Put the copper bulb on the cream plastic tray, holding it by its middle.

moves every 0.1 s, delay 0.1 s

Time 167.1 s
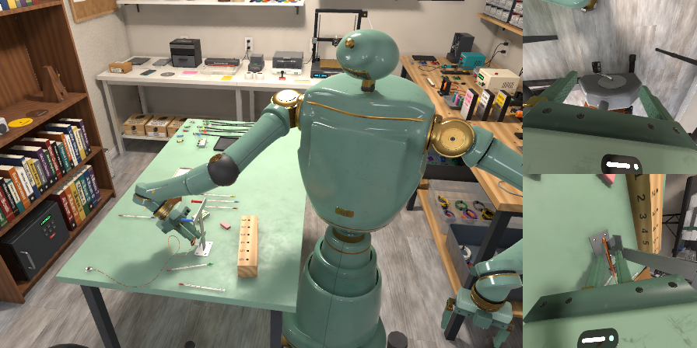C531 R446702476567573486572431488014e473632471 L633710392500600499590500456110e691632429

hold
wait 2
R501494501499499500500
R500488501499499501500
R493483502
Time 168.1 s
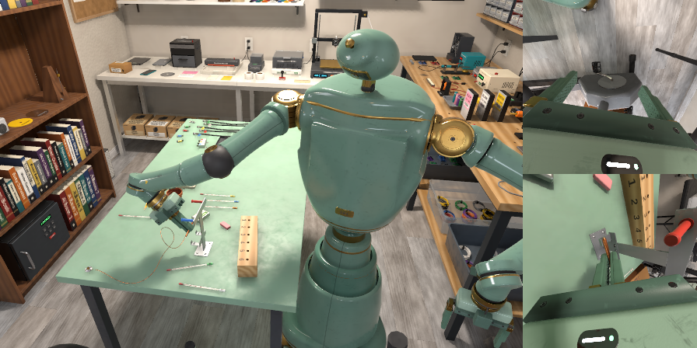C531 R440693479566574487573433490004e469624472 L632710392500600499590500456110e691632429

R487469543500487507500
R492474547500485507500
R495479551499484508500
R498484553498483509500
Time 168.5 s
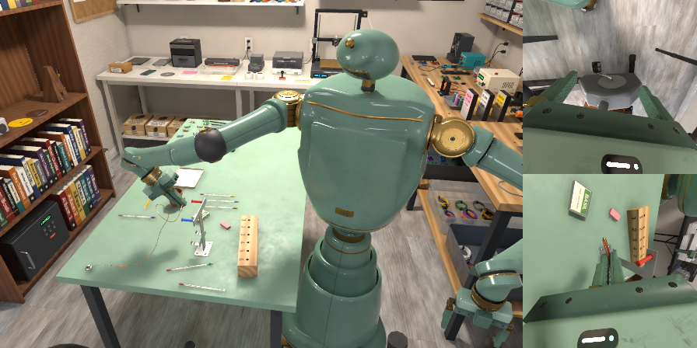C531 R434680497560580497580440504004e465613474 L633710392500600499590500456110e691632429

R500488553498483509500
R501492552498483508500
R502495552497484508500
R502498554495483508500
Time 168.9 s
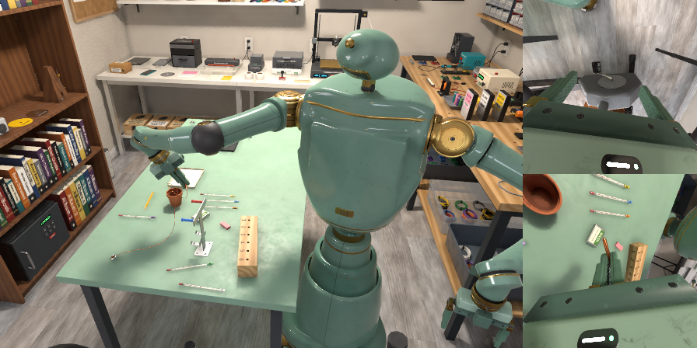C531 R433674519549587507583451526004e464608475 L633710392500600499590500456110e691632429

R502500554495483508500
R501502554495484508500
R499504554494484508500e481492528
R495509554494484507500e478493536
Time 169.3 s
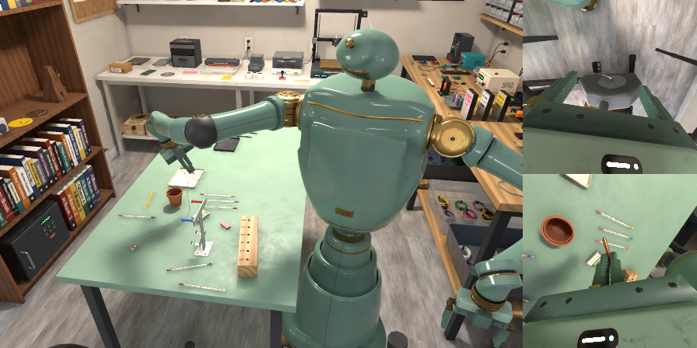C531 R434674541537592510579463549004e458606482 L633710392500600499590500456110e691632429

R491513553494485506500e478497541
R487517549493486505500e479504546
R484521547493488505500e482507549
R482526544494489504500e485510552
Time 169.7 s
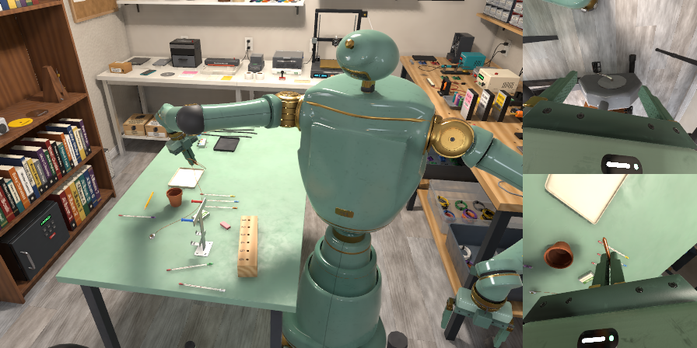C531 R431679563528596508568474568004e449604499 L633710392500600499590500456110e691632429

R481531541494490504500
R481536535495491503500
R482538530496493503500
R485533523497495503500
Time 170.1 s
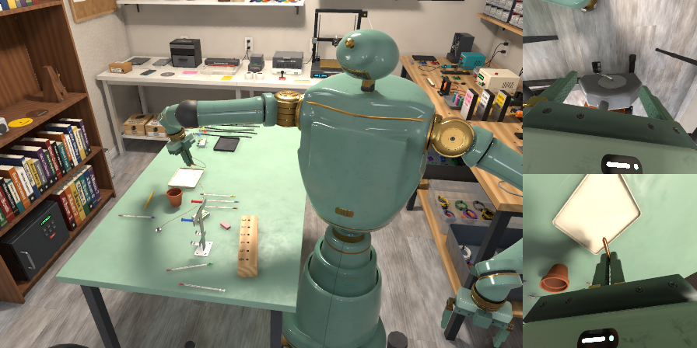C531 R423692580525597503558483580004e444610522 L633709392500600499590500456110e691632429

R488526516498497502500
R493514508
R497504503500499501500
hold
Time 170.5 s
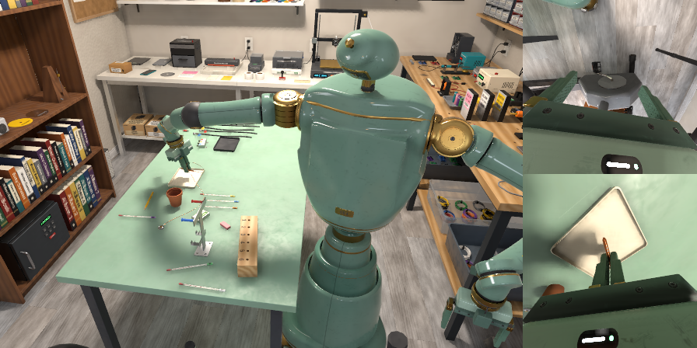C531 R419703587524597501554486583004e445617536 L633709392500600499590500456110e691632429

hold
R500500500
hold
hold
